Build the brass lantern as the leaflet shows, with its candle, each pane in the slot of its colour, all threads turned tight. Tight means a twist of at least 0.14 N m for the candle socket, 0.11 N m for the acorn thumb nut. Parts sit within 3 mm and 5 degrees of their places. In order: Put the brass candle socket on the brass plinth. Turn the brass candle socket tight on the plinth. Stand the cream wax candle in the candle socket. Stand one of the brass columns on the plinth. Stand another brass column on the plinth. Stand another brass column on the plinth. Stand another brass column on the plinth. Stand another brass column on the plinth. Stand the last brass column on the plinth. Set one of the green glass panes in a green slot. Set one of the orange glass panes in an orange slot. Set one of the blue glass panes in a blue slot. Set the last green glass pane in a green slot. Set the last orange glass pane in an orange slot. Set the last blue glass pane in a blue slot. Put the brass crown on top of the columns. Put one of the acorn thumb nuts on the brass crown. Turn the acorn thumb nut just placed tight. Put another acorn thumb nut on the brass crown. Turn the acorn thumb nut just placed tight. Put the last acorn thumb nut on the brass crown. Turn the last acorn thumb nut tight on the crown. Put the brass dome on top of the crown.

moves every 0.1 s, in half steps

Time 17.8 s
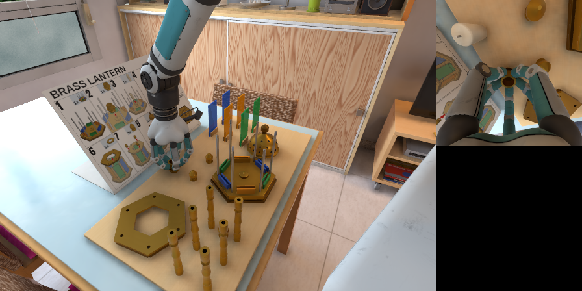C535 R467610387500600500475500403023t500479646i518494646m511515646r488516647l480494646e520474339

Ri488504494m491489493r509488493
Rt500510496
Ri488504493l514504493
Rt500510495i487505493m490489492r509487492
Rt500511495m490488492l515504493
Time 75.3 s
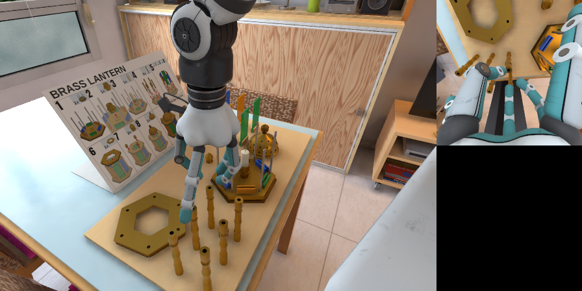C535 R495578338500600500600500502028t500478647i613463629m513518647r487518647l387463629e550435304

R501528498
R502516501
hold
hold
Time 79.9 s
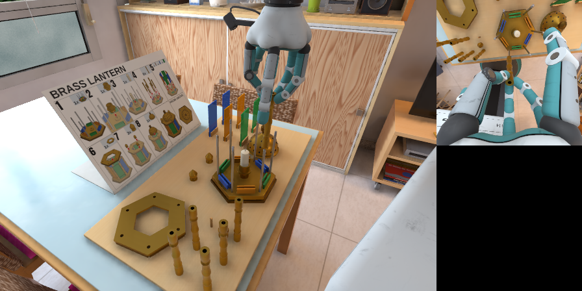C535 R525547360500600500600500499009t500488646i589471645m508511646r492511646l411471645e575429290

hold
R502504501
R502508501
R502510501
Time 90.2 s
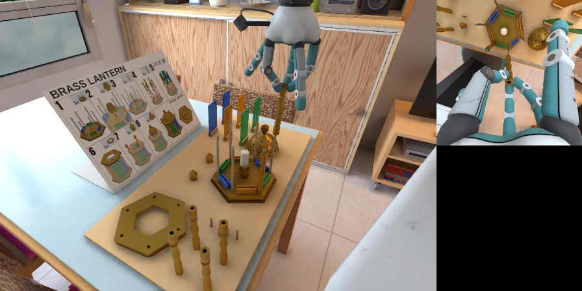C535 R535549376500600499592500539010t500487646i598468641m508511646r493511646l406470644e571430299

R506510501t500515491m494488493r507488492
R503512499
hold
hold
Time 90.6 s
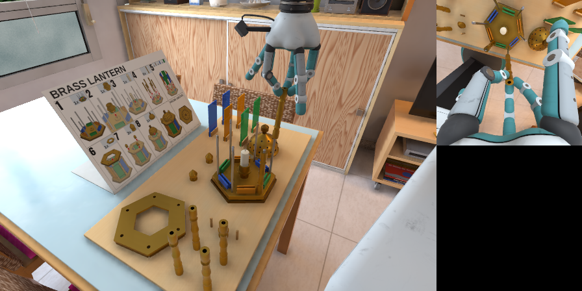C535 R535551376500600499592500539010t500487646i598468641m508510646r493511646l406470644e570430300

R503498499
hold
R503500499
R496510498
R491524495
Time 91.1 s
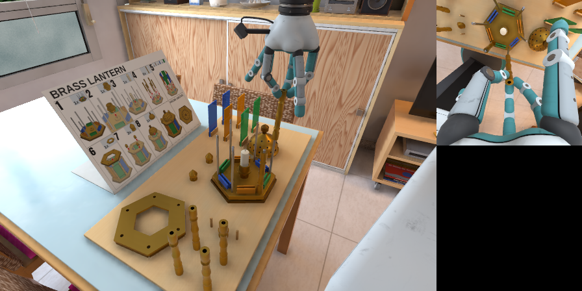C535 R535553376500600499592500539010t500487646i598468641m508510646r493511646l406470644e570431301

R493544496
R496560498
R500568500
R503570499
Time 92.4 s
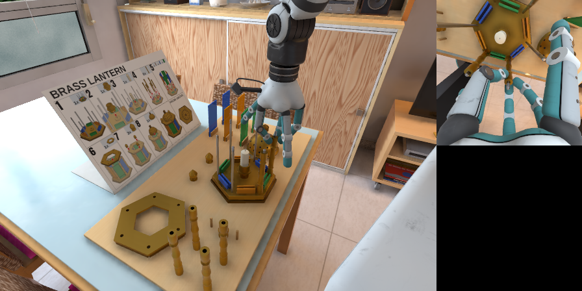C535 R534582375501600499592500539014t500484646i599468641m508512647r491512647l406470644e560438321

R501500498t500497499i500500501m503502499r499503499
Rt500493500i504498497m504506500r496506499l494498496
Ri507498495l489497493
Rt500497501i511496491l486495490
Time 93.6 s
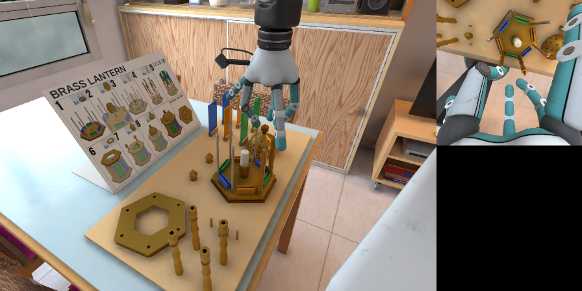C535 R523564364501600500594499535027t500478647i613464629m513518647r487518646l388464629e565432304

R413520405499512502500
R416526404499512502500
R416528404499514502500
R416528404499514502500
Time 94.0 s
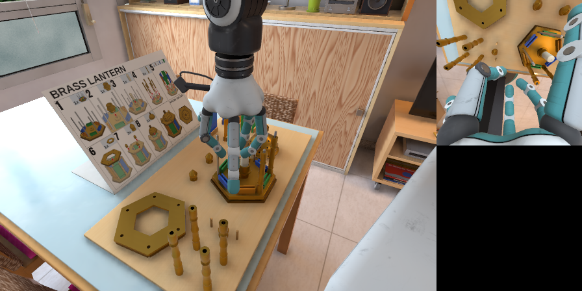C535 R504569343501600500597499525027t500478647i613464629m513518647r487518646l387464629e560432301

R418528405499512502500
R421532411499510502500
R431536421498508504500
R460540453
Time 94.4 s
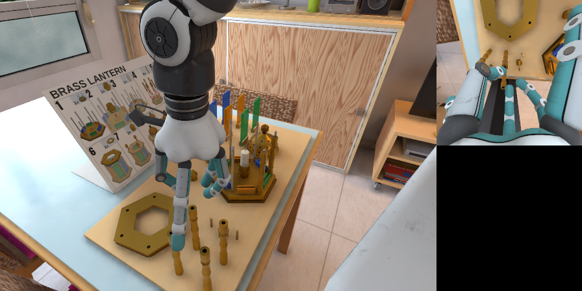C535 R489575327501600501598499519027t500478647i613464629m513518647r487518646l387464629e549435299

R489540483499502502500
R501526498
hold
hold
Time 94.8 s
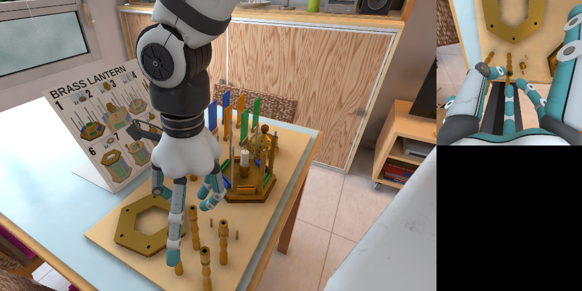C535 R488581325500600500598500518027t500478647i613464629m513518647r487518646l387464629e544437301

hold
hold
R500506500
R499516502499500502500
R499522502
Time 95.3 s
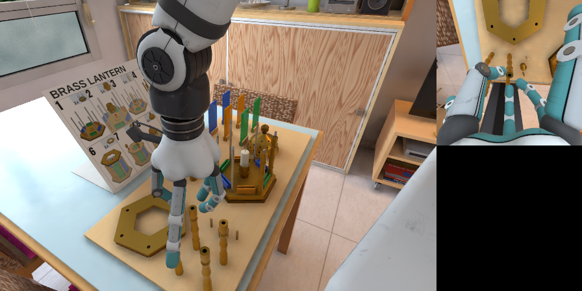C535 R487583325500600500598500518027t500478647i613464629m513518647r487518646l387464629e542438301

R502524501t500502500m499499500r500499500
R502520501t500505500m497496500r502497500
R503512499t500505500
Rt500505500m497496500r502497500
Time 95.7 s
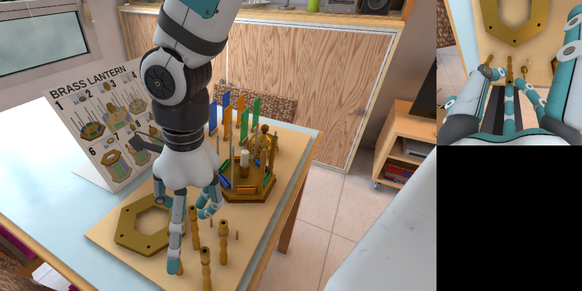C535 R487587325500600500598500518021t500482647i613464629m511515647r488516646l387464629e539439303

Rt500505500m497496500r502496500
Rt500505500m497496500r502497500
Rt500505500m497495500r503496500
Rt500500499m500499499r503496500
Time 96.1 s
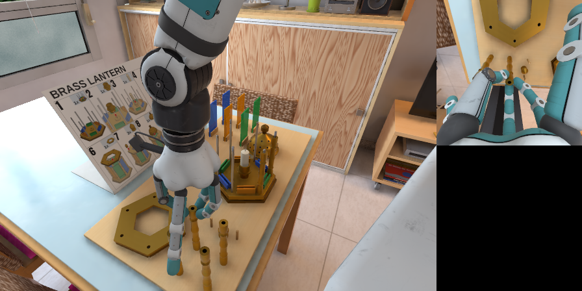C535 R487587325500600500598500518013t500487648i613464629m508512648r490513647l387464629e539439303

Rt500503498m498497498r501500499
Rt500509495i498501502m495493496r503496497l502501502
Rt500515492i494502505m492489493r506493494l506502505
Rt500513493
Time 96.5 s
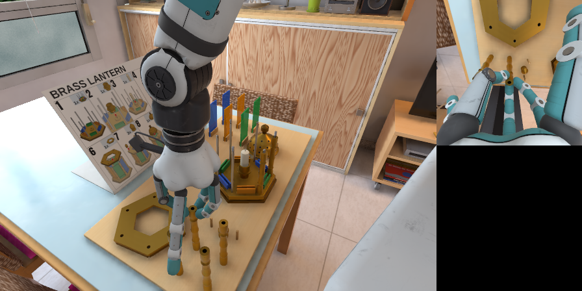C535 R487587325500600500598500518011t500488646i611464631m508511647r491512646l390464631e539439303

R502496501i494502505r506491494l506502505
R502482501i494502505l506502505
R503462499t500512493i494502505l506502505
R504428500t500513493i494502504m492489493l506502504
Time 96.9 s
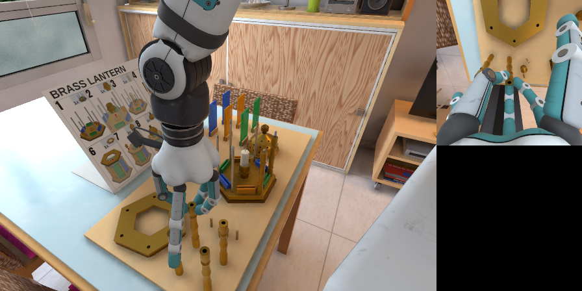C535 R487584325500600500598500518010t500488646i603467637m508511647r491512646l397467637e542438302

R504398500t500514492i493502504m491489492r506490494l506502504
R502380501t500515491i493502504m491488491r507489493l506502504
R504374502500498500500t500516490i493502504m490487490r508488492l506502504
R510376515501484498500i494502503
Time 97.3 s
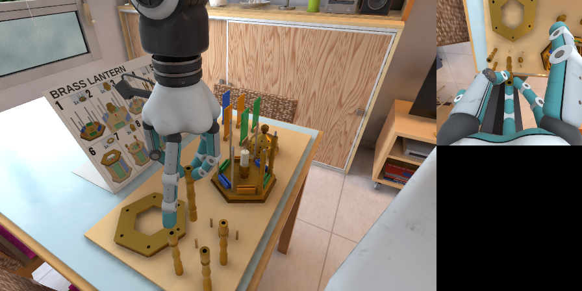C535 R487560326499600500598501519010t500488646i595469642m507511647r491512646l404469642e559431294

R521386532499468497500i494502503m491487491r508489492
R538424564498454499500
R556466594500444500500
R565492611501436498500
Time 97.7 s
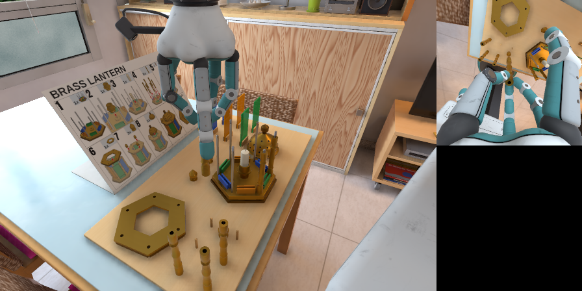C535 R495543338499600500588501548010t500488646i590471645m508511647r491512646l406470644e570430291

R567500612501432498500
R567504612501430498500
R567504614503430499500
R567504614503432499500
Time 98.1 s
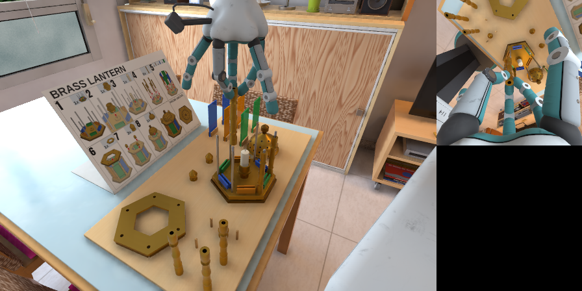C535 R508544362499600499553501585010t500488646i590471645m508511647r491512646l407470644e568430297

R567504612503434499500
R566504609503440499500
R562504600503448499500
R545510572501466498500
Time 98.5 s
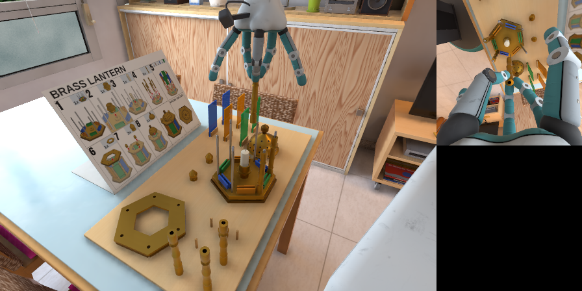C535 R522545385499600500512500599010t500488646i590471645m508511647r492512646l407470644e566432307

R525516541501482498500m490488491
R511512517503492499500
hold
hold
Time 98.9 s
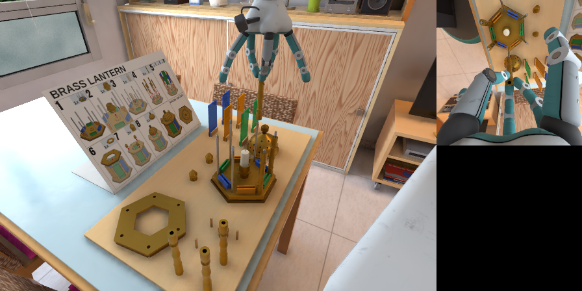C535 R525547391500600500503500600010t500489646i590471645m508511647r492512646l407470644e565434311

hold
hold
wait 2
R500498496
R499498493
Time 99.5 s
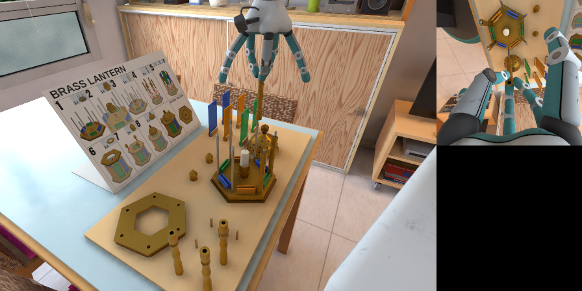C535 R525547391500600500503500600010t500488646i590471645m508511647r492512646l407470644e565434311

R498502495
R501506498
R503508499
R503508499
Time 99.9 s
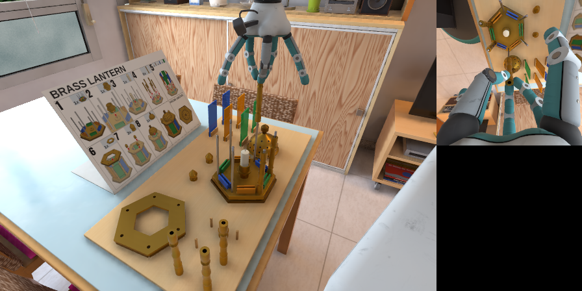C535 R524548390500600500503500600010t500488646i590471645m508511647r492512646l407470644e564434312

R501508498
R501508498
hold
hold
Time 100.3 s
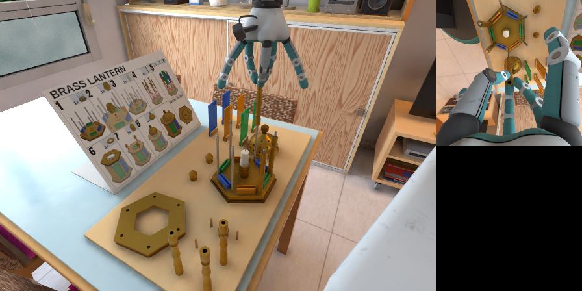C535 R524551390500600500503500600010t500489646i590471645m508511647r492512646l407470644e564434312

hold
R504512500499500502500m489488491
R506528501498500504500
R506546501496500503500
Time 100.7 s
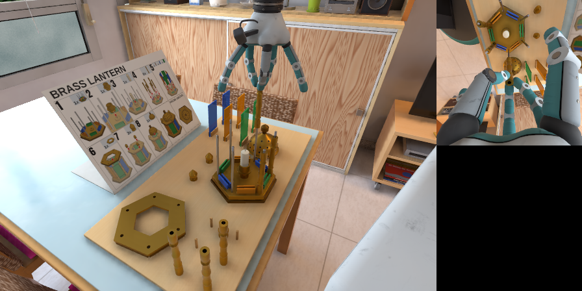C535 R524554390499600499503501600010t500489646i590471645m507511647r491512646l407470644e563435314

R504560500
R503568499
R501570498
R501568498
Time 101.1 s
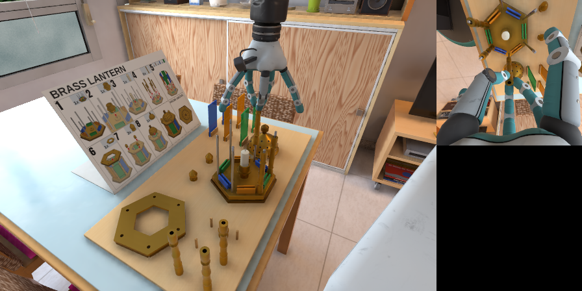C535 R525568390498600498503502600010t500489646i590471645m507511647r491512646l407470644e560439322

R503566499
R503554499
R503540499t500512493m492491493r506491494
R501522498t500504498m497497498r502497498
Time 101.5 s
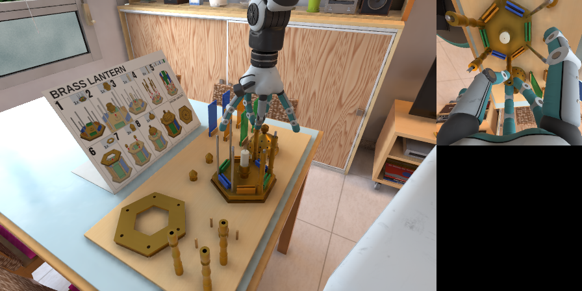C535 R525580390498600498503502600010t500488647i590471645m507511647r491512646l407470644e556443329

R501510498t500499500m501500500r500501500
hold
R503500499m500501500r500501500
Rt500500499m500501499
Rt500497499m501503499r498502499
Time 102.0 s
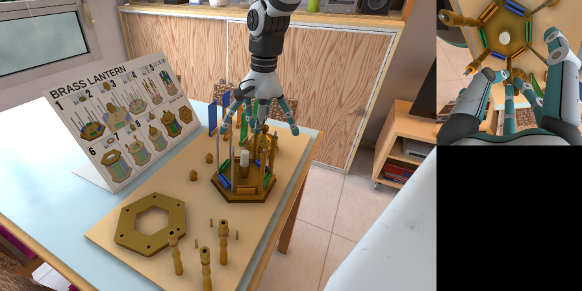C535 R525582390498600498503502600014t500486647i590471645m508513647r490514646l407470644e556443330

Rt500491499i508497496m505506499r495506499l494498496
Rt500491500i513496492r495507500l489496493
Rt500495500i513496492m503503500r497504501l486495490
R501494498i512496491l488496490
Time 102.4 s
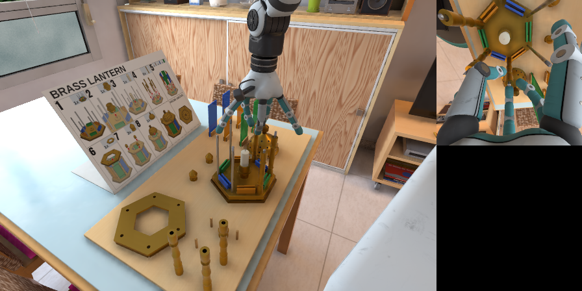C535 R525582390498600498503502600029t500478646i600468639m513518646r486519646l396466637e556443330

R503482499i509497493r501499501l492497493
R502466496i507498495l493498494
R497444480500498500500l494498494
R490432460500496500500i504499497r501499500l497499497
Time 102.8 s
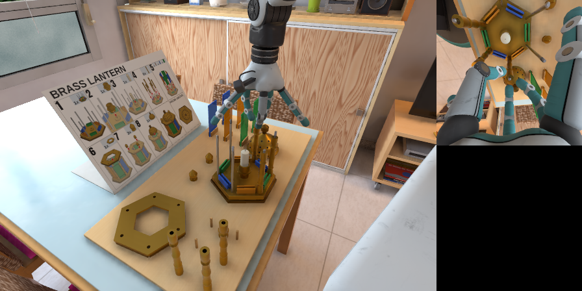C535 R524575389498600499502501600028t500478646i610464631m513518646r486519647l388464630e558440325

R480452428500492500500
R470486401500488500500
R466506390500486500500i501499499
R465508390500484500500
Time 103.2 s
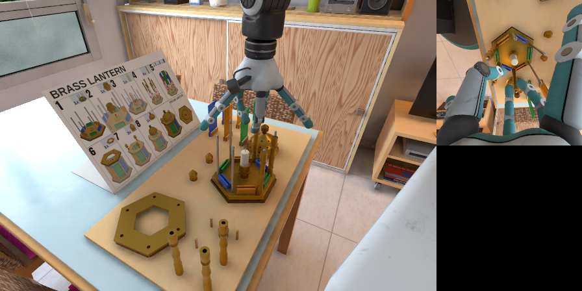C535 R518570370499600499495501600028t500478646i613464629m513518646r487518647l387463629e560435312

R467508389500484500500
R467508389500484500500
R467508389500484500500
R466508388498482499500
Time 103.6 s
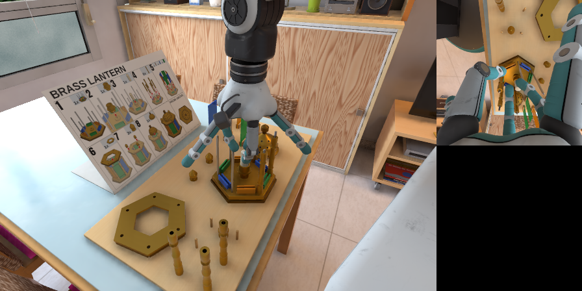C535 R512572349500600500484500599028t500478646i613463629m513518646r487518647l387463629e560432301

R466508388497484501500
R466510390499486502500
R471518402499488502500
R476526419497490501500
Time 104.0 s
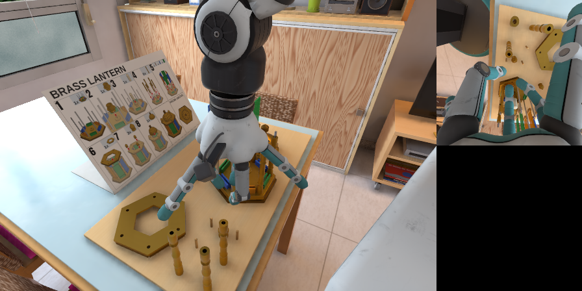C535 R504575323500600501472499596028t500478646i613463629m513518646r487518647l387463629e559431295

R486532454497494501500
R494530485
R500520500
hold
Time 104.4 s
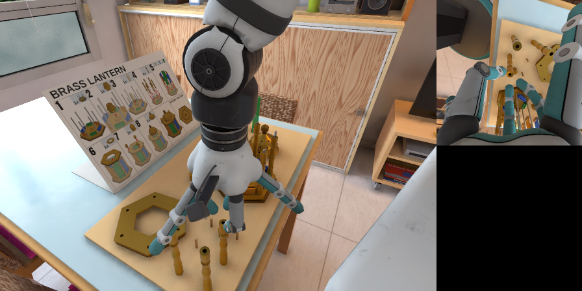C535 R502581317500600500470500595028t500478646i613463629m513518646r487518647l387463629e554433296

hold
hold
hold
R501506503
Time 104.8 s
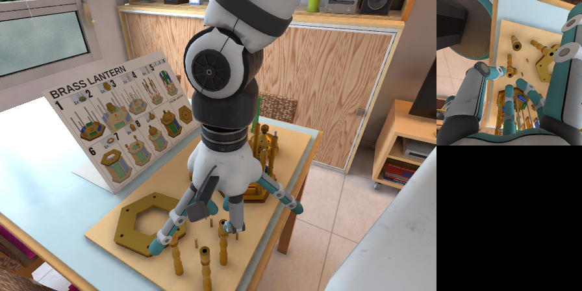C535 R501581317500600500470500595028t500478646i613463629m513518646r487518647l387463629e553433296

R499516502
R500524500
R502524501m500499501r501498500
R502518501t500504500m498497500r503496500
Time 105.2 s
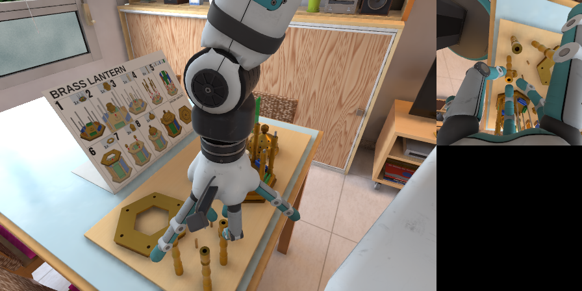C535 R501586317500600500470500595027t500478646i613463629m513518647r488517647l387463629e549435298

R502512501m497496500r503496500
Rt500504501m497496500r503496500
Rt500504501m497496500r503496500
Rt500504500m497496500r503495500
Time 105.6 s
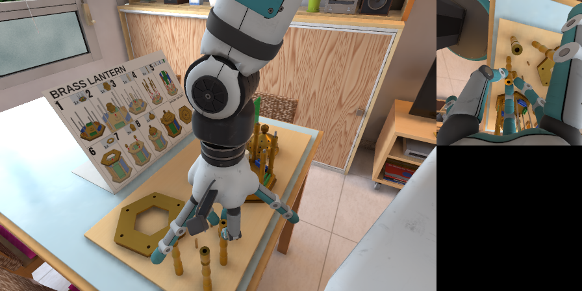C535 R501587317500600500470500595017t500483647i613463629m510514647r491513647l387463629e547435299

Rt500506500m497495500r503495500
Rt500504500m497495500r501499500
Rt500502499m499499499r502498499
Rt500507495i498501501m496495496r505493495l502501502
R503500499t500514491i496502504m493490492r508488492l506502505
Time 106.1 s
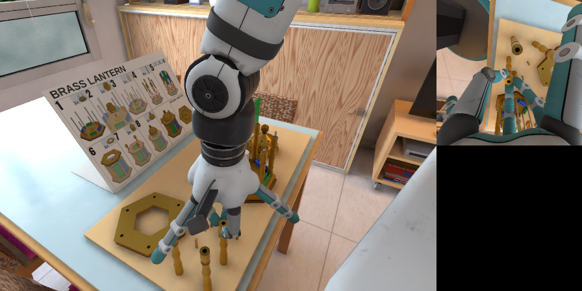C535 R501587317500600500470500595011t500485647i612463630m508511647r492511648l388463629e547435299

Rt500517489i494502505m491487491r510486490l506502505
Ri494502505m491488491l506502505
R502490501i494502505l506502505
R502474501i494502505l506502505
